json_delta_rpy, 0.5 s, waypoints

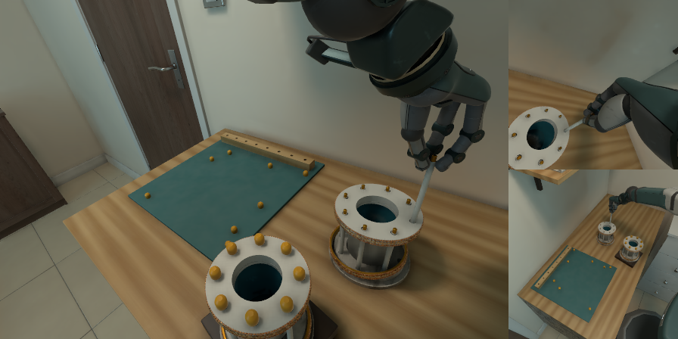R 723 -267 228, 9 -3 -100, 91 -40 10, 0, tips 15 37 124, 21 50 125, 4 53 125. Base. Camera 403 -362 425, 44 70 -57, 79 -61 -13

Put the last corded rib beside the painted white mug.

{"arm": {"position": {"x": -0.4, "y": 0.6, "z": -37.8}, "thumb": {"thumb_x": 0.1, "thumb_y": 1.1, "thumb_z": -0.4}, "index": {"index_x": -0.8, "index_y": -1.1, "index_z": -1.0}, "middle": {"middle_x": 0.1, "middle_y": -0.6, "middle_z": -0.3}}, "base": {"forward": 0.1, "left": 0.0, "turn_left": 0.0}}
